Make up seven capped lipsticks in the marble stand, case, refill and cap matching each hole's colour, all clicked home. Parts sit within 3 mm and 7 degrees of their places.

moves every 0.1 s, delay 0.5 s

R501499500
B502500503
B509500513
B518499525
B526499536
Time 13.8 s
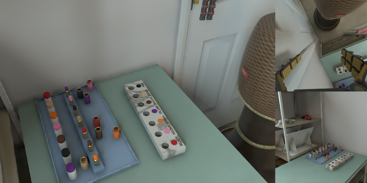C541 R563609492500600500508500400132e629461474

B533499545
B538500552
B540500556
B540500556
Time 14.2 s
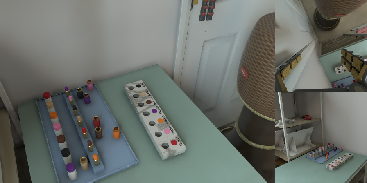C541 R560608489500600500510500401132e627461473

B538500553
B534500547
B528499539
B520499528
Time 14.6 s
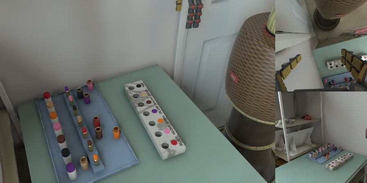C541 R543609474500600500524500403132e613461468

B511500515
hold
hold
hold
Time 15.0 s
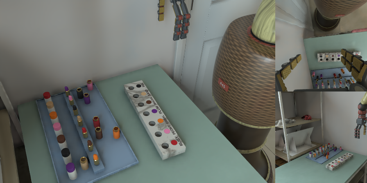C541 R528609454500600500538500408132e598461459

hold
hold
hold
hold
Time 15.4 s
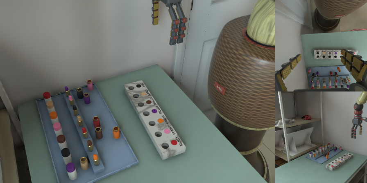C541 R525609449500600500542500409132e594460455

hold
R499489500500504500460
R493481500500509500460
R478478498500511500460
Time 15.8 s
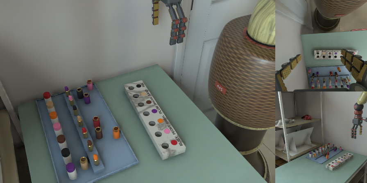C541 R525609449500600500542500409132e593461455

R464483496500511500500
R452490494500511500500
R447496494500510500460
R447501495500510500460
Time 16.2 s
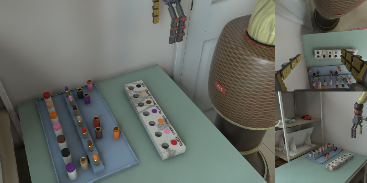C541 R524606449500600500538500407132e594460455

R448504495500510501460
R450507495500511502460
R450509495500511502460
R450513494500511501460
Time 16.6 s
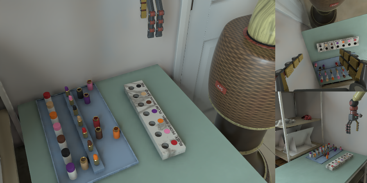C541 R508600446501600500522500402120e587462454

R450516494499510501460
R451520495499510501464
R453522495500511502500
R457527495500511502500
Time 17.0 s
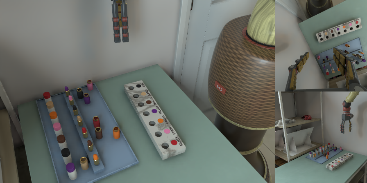C541 R482604444501600500504500400079e565471452

R461531495500510502500
R467538496500511502500
R475544497500511502500
R487545499500511501500
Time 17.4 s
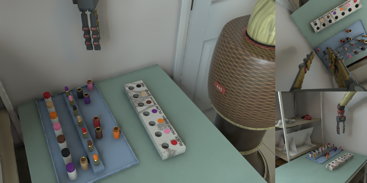C541 R463611441502600500491500400047e550480450

R497541500500510501500
R501531500500510502500
R503521500500510502500
R502509500500507501500
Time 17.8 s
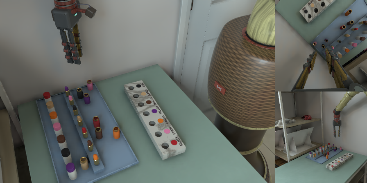C541 R446626439501600500475500403034e535496449

hold
hold
hold
hold
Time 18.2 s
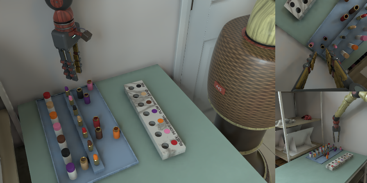C541 R444642439501600500460500408034e526507448

R502498499
R503497499
R503496499
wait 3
R502505498
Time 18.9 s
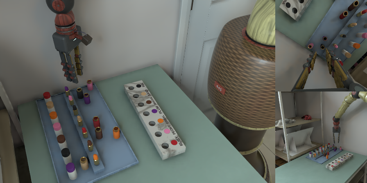C541 R444644439500600500456500410034e526508448

R503513495
R504521494
R503523494
R503524496
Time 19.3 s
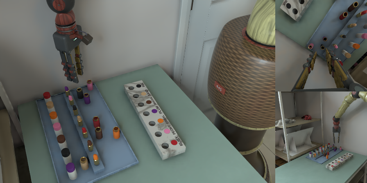C541 R444643439500600500456500410034e526508448

R502523499500499500481
R502519500
R502513500500500501500
R502506500
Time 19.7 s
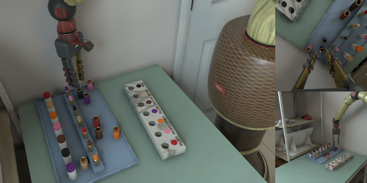C541 R445652437500600500456500410034e524513446

hold
hold
R501498499
hold
